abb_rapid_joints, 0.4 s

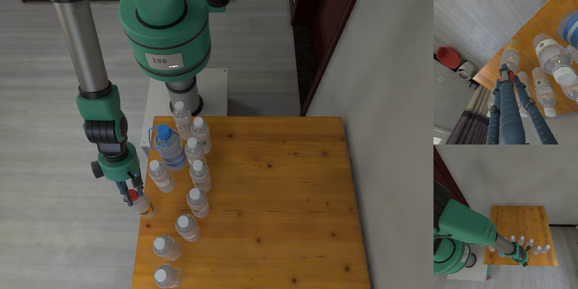R joints 3 29 8 118 -3 8 93, 714 -38 215, 31 -2 -95, -95 5 -31, 34. Torso joints 152. Camera 959 269 1124, -42 -5 -91, -3 100 -4
MoveAbsJ [3.0,28.5,7.8,117.8,-2.5,7.9,92.6], vmax, fine, tool0;
g_MoveTo 34.0;
Set_torso [152.2];

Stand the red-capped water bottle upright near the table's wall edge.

MoveAbsJ [3.0,27.7,7.5,118.1,-2.3,8.7,92.3], vmax, fine, tool0;
g_MoveTo 0.0;
